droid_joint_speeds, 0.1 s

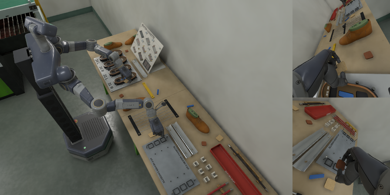R joints 65 85 -93 41 53 -71 75, 489 -704 950, 1 -2 -100, -1 -100 2, 16, tips 17 24 107, 17 67 108, 6 43 69, -10 41 61, -22 40 55. L joints 4 69 -78 73 66 -56 2, 501 -144 924, 1 -3 -100, -43 90 -3, 19, tips 17 -22 107, 17 -69 108, 6 -44 69, -10 -41 61, -22 -40 55. Torso joints 587. Base. Camera 151 -1218 2129, 27 55 -79, 88 -47 -2

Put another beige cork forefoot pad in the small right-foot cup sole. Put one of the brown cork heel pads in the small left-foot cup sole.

[0.00, 0.00, 0.00, 0.00, 0.00, 0.00, 0.00, 0.86, 0.000, 0.000, 0.000, 0.000, 0.000, 0.000, 0.000, 0.000, 0.000, 0.000, 0.000, 0.000, 0.000, 0.000, 0.000, 0.00, 0.00, 0.00, 0.00, -0.01, 0.00, 0.01, 0.82, 0.000, 0.000, 0.000, 0.000, 0.000, 0.000, 0.000, 0.000, 0.000, 0.000, 0.000, 0.000, 0.000, 0.000, 0.000, 0.000, -0.002, 0.021, -0.02]
